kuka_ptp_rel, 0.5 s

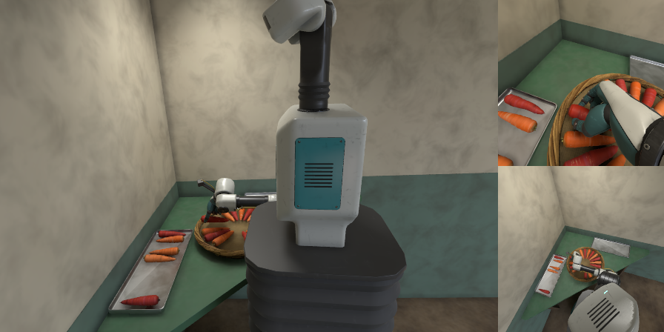R joints -11 26 105 -6 -70 106, 405 -429 88, 45 18 -87, 11 -98 -14, 14, tips 15 27 124, 15 67 125, 7 45 62, -10 42 56, -22 42 51. Torso joints 453. Base. Camera 45 610 717, 14 -93 -34, -99 -13 -5

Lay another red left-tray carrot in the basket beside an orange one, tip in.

PTP_REL {A1 0.59, A2 -2.67, A3 -5.81, A4 -2.56, A5 5.33, A6 -0.03}
GRIP(0.0)
SET_thumb({thumb_x -1.5, thumb_y -19.5, thumb_z 5.1})
SET_index({index_x -2.8, index_y 20.0, index_z 6.0})
